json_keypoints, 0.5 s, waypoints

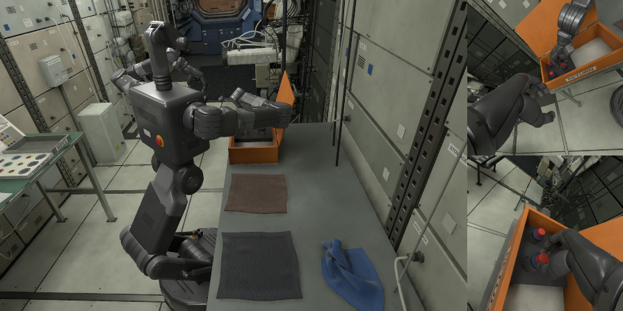R 485 89 106, 2 2 -100, 89 45 3, 15, tips 15 29 124, 23 60 125, 5 59 125, -11 43 56, -22 42 51. L 343 289 290, 0 1 -100, -82 58 1, 41, tips 15 -19 124, 24 -75 125, 6 -75 125, -10 -40 66, -22 -39 59. Base. Camera -482 -910 797, 55 63 -55, 72 -69 -7
{"right": {"points": [482.5, 86.6, 226.3, 469.7, 80.7, 105.8, 501.2, 96.5, 106.9], "thumb": [14.8, 29.5, 124.2], "index": [23.4, 60.3, 124.9], "middle": [4.8, 59.2, 125.0], "ring": [-10.5, 42.7, 55.7], "little": [-21.9, 41.7, 50.6]}, "left": {"points": [344.0, 288.6, 410.4, 318.5, 307.0, 290.6, 368.5, 271.8, 290.2], "thumb": [15.1, -18.7, 124.0], "index": [23.8, -75.0, 125.2], "middle": [5.9, -74.9, 125.0], "ring": [-10.2, -40.0, 65.9], "little": [-21.8, -39.4, 59.5]}, "base": [0.0, 0.0, 0.000]}

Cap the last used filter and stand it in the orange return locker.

{"right": {"points": [481.7, 86.1, 215.3, 475.6, 83.7, 95.0, 494.3, 93.1, 95.7], "thumb": [16.1, 48.4, 118.3], "index": [22.0, 50.4, 121.0], "middle": [5.1, 49.8, 120.7], "ring": [-9.7, 41.7, 56.6], "little": [-21.1, 41.7, 51.2]}, "left": {"points": [343.0, 288.7, 410.6, 317.9, 306.9, 290.6, 368.5, 271.8, 290.5], "thumb": [15.5, -18.0, 124.0], "index": [23.7, -75.3, 125.1], "ring": [-10.3, -40.0, 65.9], "little": [-21.3, -39.5, 59.6]}, "base": [0.1, -0.6, 0.001]}
